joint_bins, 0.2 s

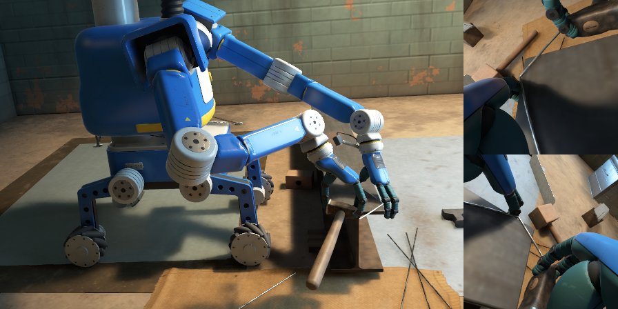R joints 15 59 -32 118 28 -80 67, 491 -302 221, -12 1 -99, 93 -35 -11, 56, tips 14 13 124, 24 78 125, -2 90 126. L joints 68 -8 -62 28 75 -53 -15, 576 -181 171, -25 11 -96, -51 83 23, 96, tips 16 38 105, 21 -130 107, 4 -130 108. Torso joints 20. Base. Camera 379 -1467 784, -12 94 -33, 99 10 -8

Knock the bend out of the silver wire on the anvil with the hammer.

129 129 130 122 132 134 123 110 128 128 128 128 128 128 128 128 128 128 128 128 128 128 128 128 255 128 127 129 128 128 128 128 128 128 128 128 128 128
